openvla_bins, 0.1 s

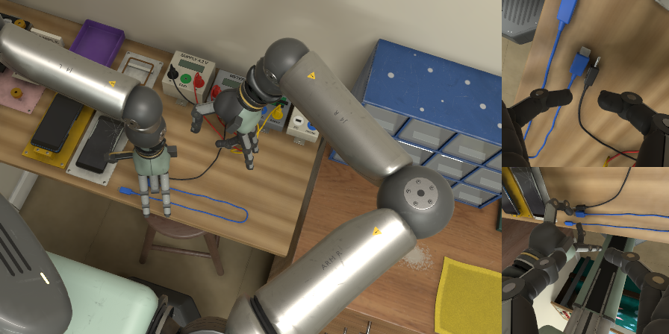R -84 -66 1006, -55 41 73, 80 49 34, 40, tips 0 -30 145, 23 103 129, 0 28 147, -23 102 129. L -221 13 1142, -9 37 92, -10 -93 37, 24, tips 0 22 129, 23 -99 132, 0 -20 131, -23 -102 129. Base. Camera 1126, 9 -37 -92

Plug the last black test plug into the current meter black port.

128 128 128 128 128 128 81 128 128 128 128 128 128 128 128 128 128 128 128 129 128 129 128 129 131 49 128 128 128 128 128 128 128 128 128 128 128 128 128 128 128
